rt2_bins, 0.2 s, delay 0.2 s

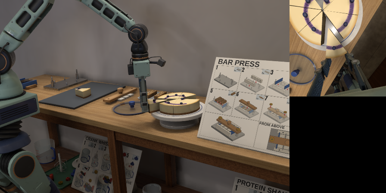R 348 -436 88, 0 0 -100, -74 -67 0, 50. Base. Camera -710 -1291 538, 75 60 -29, 61 -79 -8

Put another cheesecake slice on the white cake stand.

0 132 124 128 128 128 128 167 128 128 128
